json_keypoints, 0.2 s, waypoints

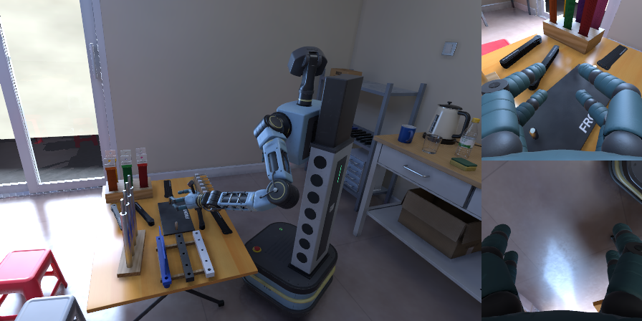R 406 -301 581, -1 0 -100, -53 85 0, 112, tips 19 -66 131, 19 66 131, -19 66 131, -19 -66 131. L 376 452 600, 94 13 -31, 16 -99 6, 36, tips 19 26 131, 19 -26 131, -19 -26 131, -19 26 131. Base. Camera -519 1167 1303, 56 -72 -40, -77 -63 6
{"right": {"points": [407.1, -300.6, 701.1, 441.3, -356.8, 581.1, 371.5, -245.1, 581.2], "thumb": [18.6, -65.8, 131.2], "index": [18.6, 65.7, 131.2], "middle": [-18.6, 65.7, 131.2], "ring": [-18.6, -65.7, 131.2]}, "left": {"points": [262.8, 436.0, 638.2, 380.0, 424.1, 602.2, 371.3, 479.1, 598.7], "thumb": [18.6, 26.0, 131.3], "index": [18.6, -26.0, 131.3], "middle": [-18.6, -26.0, 131.3], "ring": [-18.6, 26.1, 131.3]}, "base": [0.0, 0.0, 0.000]}

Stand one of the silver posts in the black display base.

{"right": {"points": [407.2, -300.8, 701.0, 441.3, -356.8, 580.8, 371.5, -245.2, 581.1]}, "left": {"points": [255.9, 442.3, 620.5, 375.9, 457.7, 597.2, 355.6, 510.1, 595.0], "thumb": [18.6, 26.4, 130.5], "index": [18.6, -26.8, 130.6], "middle": [-18.6, -26.8, 130.6], "ring": [-18.6, 26.9, 130.6]}}
